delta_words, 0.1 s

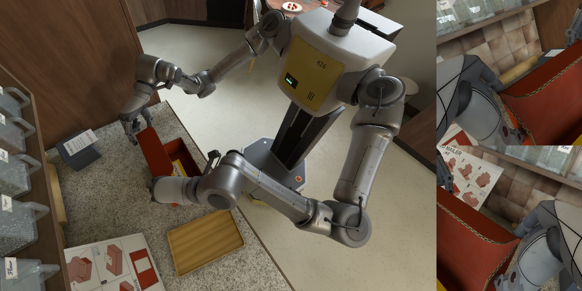R -261 559 375, 7 90 -43, -59 -31 -74, 29, tips 13 19 134, 16 81 136, 7 47 80, -11 43 71. L -161 560 200, -35 90 28, 94 32 14, 29, tips 13 -19 134, 16 -81 135, 7 -47 80, -11 -43 71. Base. Camera 1647, 0 85 52, 100 0 0

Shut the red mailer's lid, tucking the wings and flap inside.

R right 2 down 1 near 4 tipaway 0 close 4t501504500i500500500m500500500r500500500 L left 3 down 1 away 4 tipaway 0 close 3t500496499i500500500m500500500r500500500 B500500500
